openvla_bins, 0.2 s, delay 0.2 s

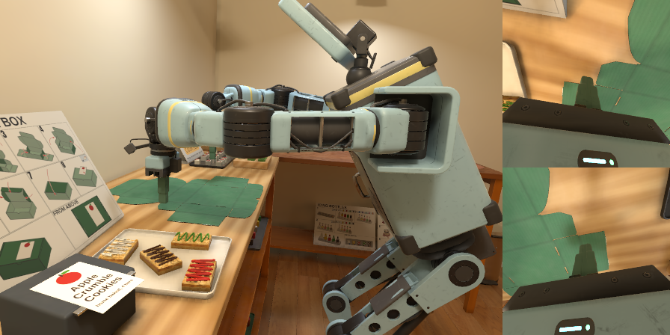R -148 -44 1252, -4 97 22, 15 -21 97, 0. L -236 83 876, -5 98 21, 16 -20 97, 0. Base. Camera 326, 5 -98 -22

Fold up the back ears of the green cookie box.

125 137 131 128 128 128 0 128 128 128 128 128 128 1 128 128 128
